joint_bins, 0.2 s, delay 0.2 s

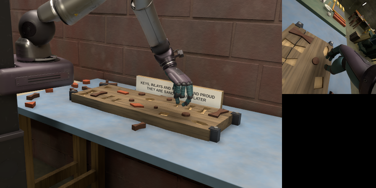R joints 53 60 45 98 85 -67 -49, 506 -271 106, 1 0 -100, 1 -100 0, 20, tips 15 30 124, 23 65 125, 6 64 125, -10 40 66, -21 39 60. Torso joints 811. Base. Camera -400 -976 444, 67 69 -27, 72 -69 3

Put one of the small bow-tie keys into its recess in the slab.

131 121 131 155 125 123 152 53 128 128 128 128 128 128 128 128 128 128 128 128 128 128 128 128 128 128 128
